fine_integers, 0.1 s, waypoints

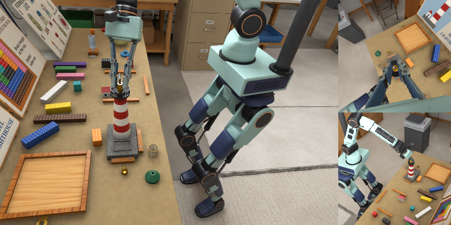R 532 136 237, 21 44 -87, 91 -41 1, 19. Camera 643 755 644, -32 -70 -64, -94 34 9
53203,13560,23712,-23551,-15204,-6214,1864

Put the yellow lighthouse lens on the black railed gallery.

53197,13559,23759,-23593,-15173,-6189,2584
